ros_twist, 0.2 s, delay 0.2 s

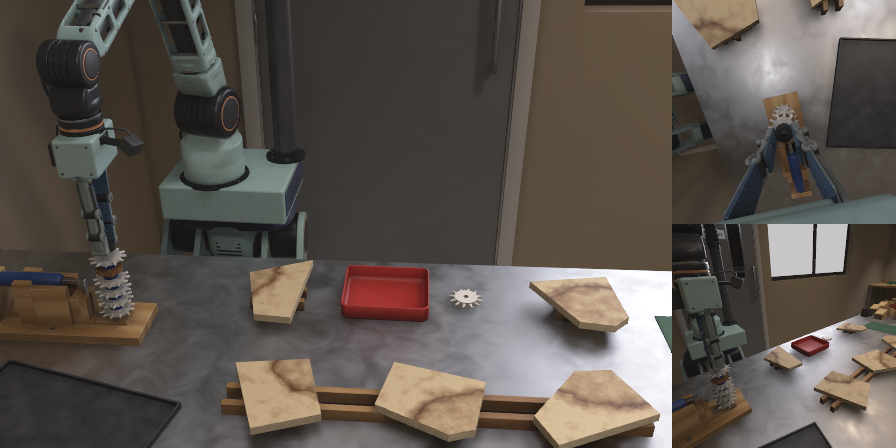R 477 -44 176, 0 0 -100, 100 8 0, 27. Camera 1420 468 743, -87 -13 -48, -14 99 -2

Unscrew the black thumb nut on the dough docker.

twist: {linear: {x: -0.001, y: 0.003, z: 0.000}, angular: {x: -0.02, y: 0.00, z: 1.92}}
gripper: {position: 0.000}
